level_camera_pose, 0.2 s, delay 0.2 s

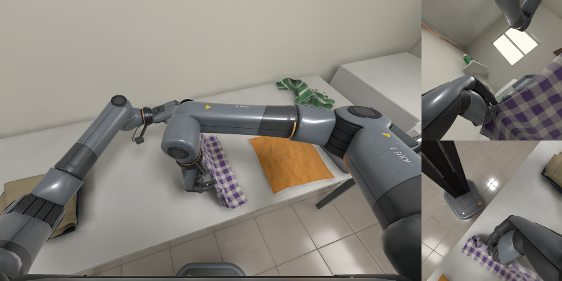R 6 506 242, 68 70 22, -67 71 -22, 0, tips 16 46 121, 24 58 124, 6 58 124, -13 54 121. L -86 508 495, 66 71 22, -68 70 -22, 0, tips 17 -44 121, 24 -58 124, 6 -57 124, -13 -53 121. Base. Head 0 52. Camera 1504, 0 78 62, 100 0 0
R501627310568570522433571478000t500500500i500500500m500500500r500500500 L478627374566571522432570478000t500500500i500500500m500500500r500500500 B500500500 E500500

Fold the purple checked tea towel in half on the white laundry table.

R495633308567570522433571478000t504519490i499487494m500493497 L472633372566572522432570478000t504480490i499515494m500506498 E499500
